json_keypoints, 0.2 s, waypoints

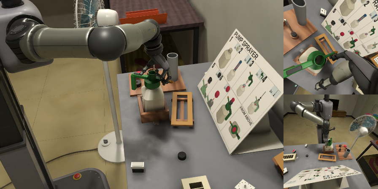R 460 -146 192, -44 17 -88, 82 -31 -47, 81, tips 13 -8 104, 20 83 106, 5 87 105, -8 34 55. Base. Camera 131 -1023 796, 24 77 -59, 93 -35 -8
{"arm": {"points": [512.8, -166.2, 297.3, 418.3, -130.1, 215.5, 501.0, -161.8, 167.8], "thumb": [12.6, -8.4, 103.6], "index": [19.5, 83.1, 106.2], "middle": [5.3, 86.6, 105.1], "ring": [-8.1, 33.9, 55.2]}, "base": [0.0, 0.0, 0.000]}

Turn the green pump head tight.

{"arm": {"points": [533.2, -106.4, 297.6, 440.5, -66.5, 215.5, 522.2, -101.1, 168.1], "thumb": [12.3, -9.4, 103.9], "index": [19.5, 89.1, 104.2], "middle": [4.7, 88.1, 105.2], "ring": [-8.1, 34.2, 55.1]}, "base": [-0.2, 0.0, 0.000]}
